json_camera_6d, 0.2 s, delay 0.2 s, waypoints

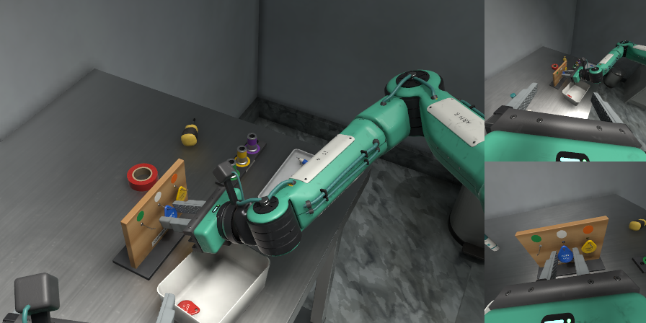R -119 92 966, -80 -2 60, 48 -61 63, 31. L -134 136 548, 3 -29 96, 99 14 1, 110. Camera 823, 0 -72 -69
{"right": {"position": [-0.119, 0.092, 0.966], "rotation": [-0.352, -0.793, -0.498, 0.483, -0.609, 0.629], "gripper": 0.031}, "left": {"position": [-0.134, 0.136, 0.548], "rotation": [0.134, -0.947, -0.292, 0.990, 0.138, 0.007], "gripper": 0.110}}

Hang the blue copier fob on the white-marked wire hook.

{"right": {"position": [-0.121, 0.091, 0.969], "rotation": [-0.352, -0.792, -0.498, 0.484, -0.610, 0.628], "gripper": 0.022}, "left": {"position": [-0.134, 0.136, 0.548], "rotation": [0.135, -0.947, -0.293, 0.990, 0.138, 0.008], "gripper": 0.110}}
